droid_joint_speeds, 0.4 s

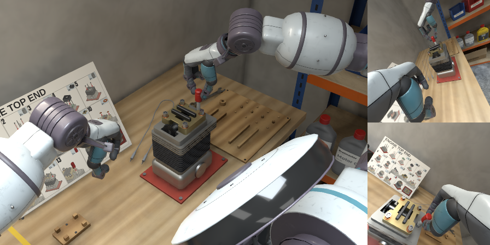R joints 16 103 41 122 89 -69 39, 636 -383 1084, 3 0 -100, 100 8 3, 6, tips 23 40 153, 24 75 155, 9 56 78. L joints 133 39 -76 119 90 -69 23, 617 -43 1047, 1 0 -100, -49 87 0, 12, tips 24 -35 134, 26 -81 136, 9 -54 93. Torso joints 289. Base. Camera -30 322 1786, 55 -53 -65, -70 -71 -1

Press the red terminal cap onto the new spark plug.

[-0.02, -0.02, -0.02, 0.02, -0.04, 0.02, 0.02, 1.00, 0.000, 0.000, 0.000, 0.000, 0.000, 0.000, 0.000, 0.000, 0.000, 0.00, 0.00, 0.00, 0.00, 0.00, 0.00, 0.00, 0.90, 0.000, 0.000, 0.000, 0.000, 0.000, 0.000, 0.000, 0.000, 0.000, 0.000, 0.000, 0.000, 0.000]
